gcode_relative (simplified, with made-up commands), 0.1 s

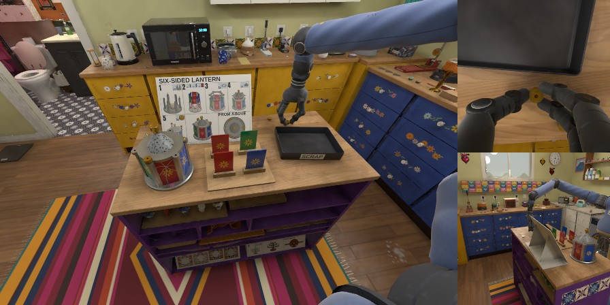R 839 -459 55, -1 0 -100, 18 98 0, 12, tips 0 -17 176, 15 17 177, -15 17 177. Camera 138 -23 555, 72 -13 -68, -18 -98 0

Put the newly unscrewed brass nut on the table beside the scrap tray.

G91 G1 X0.1 Y-0.7 Z-6.4 A0.1 B0.0 C-0.2 S0.0
